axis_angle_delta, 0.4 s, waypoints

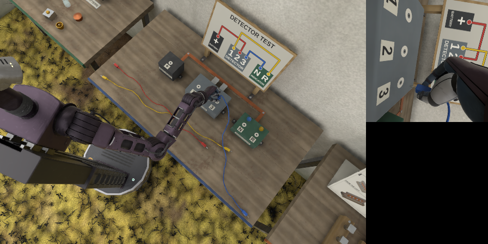R 491 -545 133, 13 -76 -64, 98 18 -1, 4, tips 13 27 105, 13 49 105, 5 38 53, -9 36 47, -18 35 44. Base. Camera 24 -537 1204, 25 10 -96, 38 -92 1

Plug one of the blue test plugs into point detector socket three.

position: 0.0 0.0 -0.5; rotation: -1.00 0.07 0.02 1.0; gripper: 0.0; thumb: 0.1 0.9 -0.3; index: 0.1 -0.9 -0.3; middle: 0.0 0.0 0.0; ring: 0.0 0.0 0.0; little: 0.1 -0.1 0.0
base: 0.0 0.0 0.0
